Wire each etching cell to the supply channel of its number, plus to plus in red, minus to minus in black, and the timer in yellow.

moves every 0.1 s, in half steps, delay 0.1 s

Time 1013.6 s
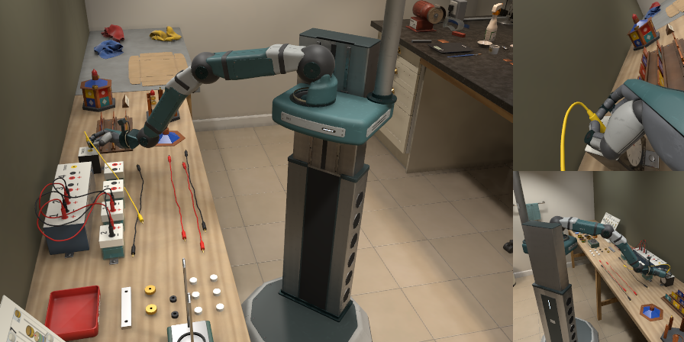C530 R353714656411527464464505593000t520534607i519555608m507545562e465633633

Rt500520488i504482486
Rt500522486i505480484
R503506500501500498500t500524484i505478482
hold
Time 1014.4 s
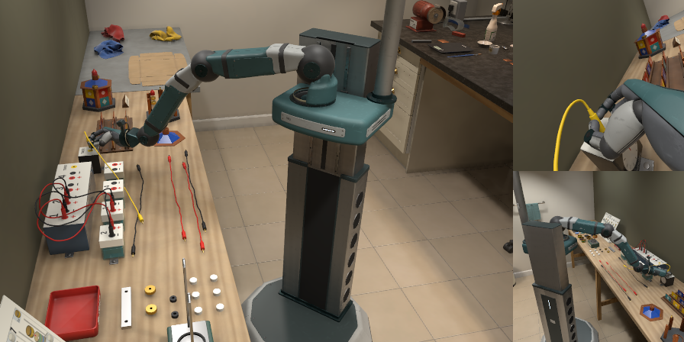C530 R353714657412531464462500593000t520535607i519555608m507545563e465631634

R502480494482504517500t499518489i504482486m500501499
R502492494486502512500t498514492i503485489m500501498
Rt498511495i503488492
hold
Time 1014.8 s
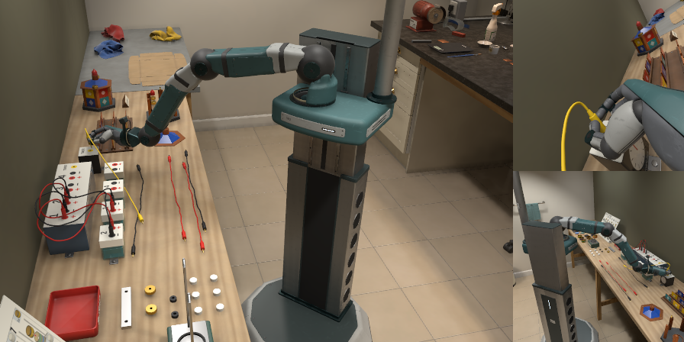C530 R353710656409521463464506593001t519535607i519555608m507546562e464632633

Rm500499501
hold
R499504502502500501500
R495512506
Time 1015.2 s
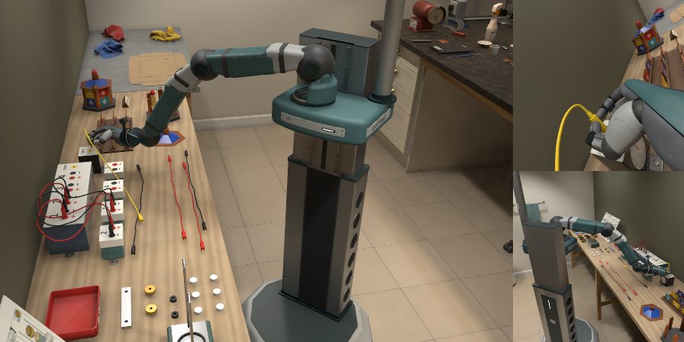C530 R353710656409521463464505593000t517535607i519555608m507545562e465632633

R493516510503500500500
R492512507
R492508504
R493506502
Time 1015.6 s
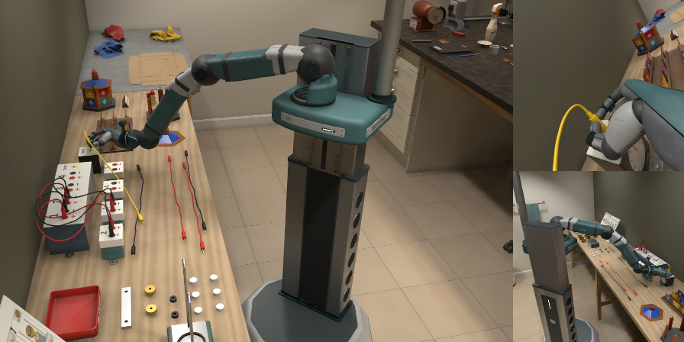C530 R352713657409521464464504593000t517535607i519555608m507545562e465637633

R496506502501500498500
R499506502502500497500
R506504499506498492500
R511502498511498488500t500512494i503487490
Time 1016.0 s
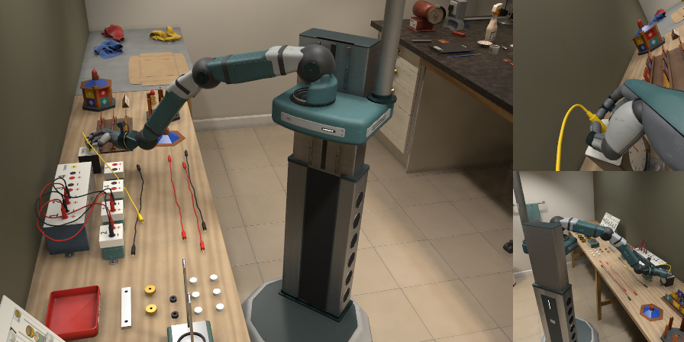C530 R351714657410523464464503593000t518535607i519555608m507545562e465637633

R512502497511498488500t501515492i504484488
R508504496506498492500t501517490i504482486
Rt502520488i505481484
Rt502522486i505479482
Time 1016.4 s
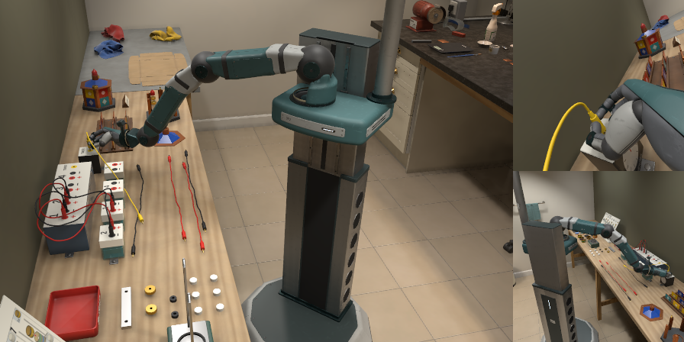C530 R353714657412531464462500593001t517534607i519555609m507545562e465633633

Rt503524484i506477480
hold
hold
Ri506477479
R504502501
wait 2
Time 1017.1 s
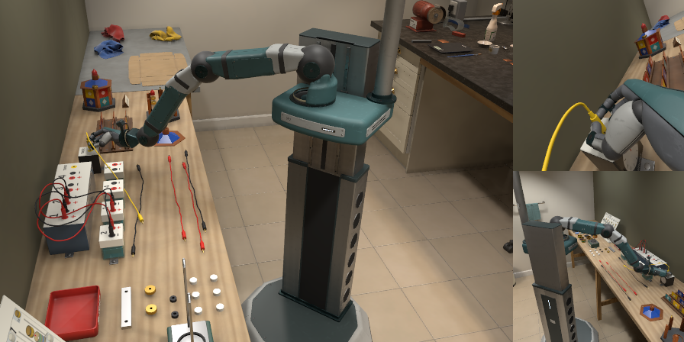C530 R353714657412531464462500593000t517535607i519555609m507545562e465633634

R503504500
R503508500
R503512500
R503514500
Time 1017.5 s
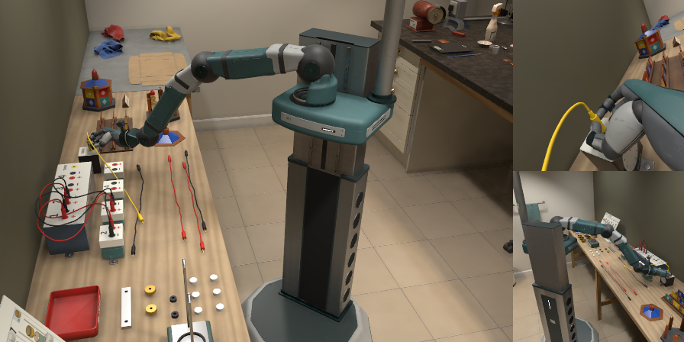C530 R353715657412531464462500593000t517535607i519555609m507545562e465634633

R504516498
R507518498
R507522498
R506526495
